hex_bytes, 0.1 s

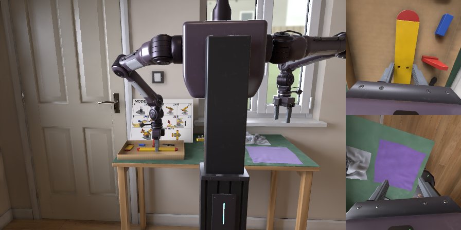R 578 301 1243, 0 100 -1, 27 -1 -96, 76. L -98 495 1350, 0 100 0, 2 0 100, 45. Base. Camera 514, 0 21 98, 100 1 0

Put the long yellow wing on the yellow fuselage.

8008008008008008004E97FE8007AE800800800AEB800800800
